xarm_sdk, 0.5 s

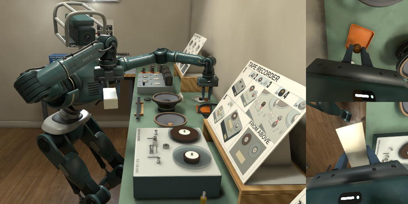R 322 -214 230, 0 0 -100, 82 57 0, 51. L 600 364 80, 0 0 -100, -90 -43 0, 24. Base. Camera 837 -999 561, -36 86 -35, 92 39 1
right.set_servo_cartesian([321.8, -214.0, 229.9, 179.8, 0.0, 124.5])
right.set_gripper_position(396)
left.set_servo_cartesian([599.9, 363.8, 80.5, 180.0, -0.2, -64.6])
left.set_gripper_position(187)
base.move(0.0, 0.0, 0.0)

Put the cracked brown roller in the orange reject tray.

right.set_servo_cartesian([321.7, -214.0, 230.1, 179.8, 0.0, 124.5])
right.set_gripper_position(320)
left.set_servo_cartesian([597.2, 357.1, 29.9, 179.5, -0.4, -64.6])
left.set_gripper_position(2)
base.move(0.0, -0.3, 0.0)
